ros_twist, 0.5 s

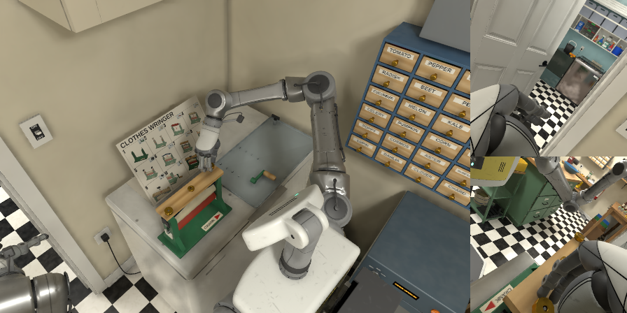R 532 -167 248, 0 0 -100, -34 94 0, 26, tips 15 29 134, 27 69 136, 7 73 136, -12 47 60. L 606 421 376, 62 -65 -44, -69 -72 7, 104, tips 9 10 133, 25 -112 135, 6 -113 135, -11 -113 131. Base. Camera -74 334 1124, 47 -49 -73, -71 -70 1

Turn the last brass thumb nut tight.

right_twist: {linear: {x: -0.002, y: 0.002, z: 0.001}, angular: {x: 0.00, y: 0.00, z: 0.58}}
right_gripper: {position: 0.031}
right_thumb: {thumb_x: 0.001, thumb_y: 0.002, thumb_z: 0.000}
right_index: {index_x: -0.002, index_y: 0.008, index_z: 0.000}
right_middle: {middle_x: 0.000, middle_y: -0.003, middle_z: 0.000}
right_ring: {ring_x: 0.000, ring_y: -0.005, ring_z: 0.020}
left_twist: {linear: {x: -0.001, y: 0.001, z: 0.000}, angular: {x: 0.00, y: 0.00, z: 0.00}}
left_gripper: {position: 0.104}
left_thumb: {thumb_x: 0.000, thumb_y: 0.000, thumb_z: 0.000}
left_index: {index_x: 0.000, index_y: 0.000, index_z: 0.000}
left_middle: {middle_x: 0.000, middle_y: 0.000, middle_z: 0.000}
left_ring: {ring_x: 0.000, ring_y: 0.000, ring_z: 0.000}
cmd_vel: {linear: {x: 0.000, y: 0.000}, angular: {z: 0.000}}
